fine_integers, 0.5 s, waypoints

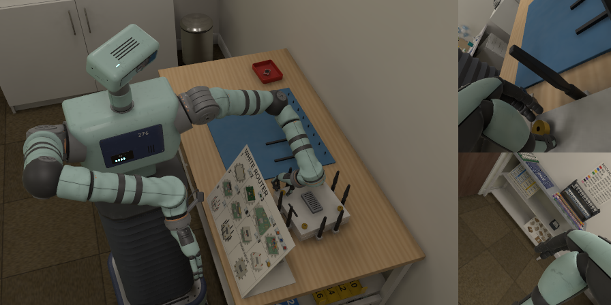R 477 41 348, 0 0 -100, 100 0 0, 81, tips 13 -10 103, 18 89 104, 3 90 105. L 192 500 65, 3 -6 -100, 88 47 0, 29, tips 13 -18 105, 18 -60 106, 3 -60 105. Base. Camera 1029 -122 1405, -61 28 -74, 40 92 2
47701,4129,34835,-22207,-22218,-15,8060,1259,-1034,10330,1784,8898,10428,338,8962,10528,19154,49976,6483,15856,26429,-568,2949,1267,-1819,10472,1816,-6028,10554,328,-6026,10494,0,0,0

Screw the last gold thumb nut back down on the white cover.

47657,4147,34848,-22201,-22220,42,8060,1258,-1031,10331,1784,8896,10429,337,8961,10529,19350,47927,6483,15981,26183,-713,2816,1220,-1913,10409,1813,-6036,10552,332,-5981,10481,52,2,-1
